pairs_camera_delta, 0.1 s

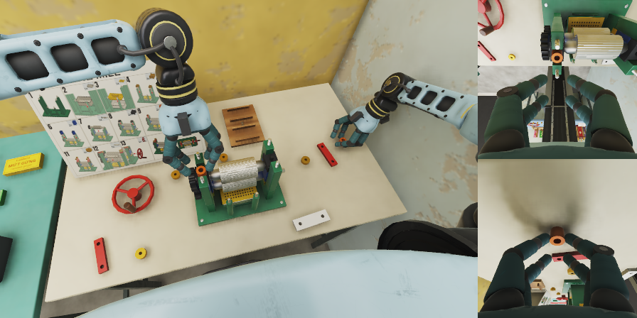R 341 -66 753, -37 53 76, 22 85 -49, 19, tips 19 -18 132, 19 18 131, -19 17 131, -19 -17 131. L -82 5 443, 9 77 63, 97 -20 11, 27, tips 18 22 131, 19 -22 131, -19 -22 131, -19 21 131. Base. Camera 650, 0 -50 -87

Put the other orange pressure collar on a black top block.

R: position x=-2 y=-10 z=-21 rotation rx=+0.2 ry=-0.2 rz=-0.8 grip=-2 thumb thumb_x=-1 thumb_y=+1 thumb_z=-1 index index_x=+0 index_y=+0 index_z=+0 middle middle_x=+0 middle_y=+0 middle_z=+0 ring ring_x=+0 ring_y=+0 ring_z=+0 | L: position x=+0 y=+0 z=+0 rotation rx=-0.1 ry=+0.0 rz=+0.0 grip=+1 thumb thumb_x=+0 thumb_y=+0 thumb_z=+0 index index_x=+0 index_y=+0 index_z=+0 middle middle_x=+0 middle_y=+0 middle_z=+0 ring ring_x=+0 ring_y=+0 ring_z=+0 | base forward=+0 left=+0 turn_left=+0.0
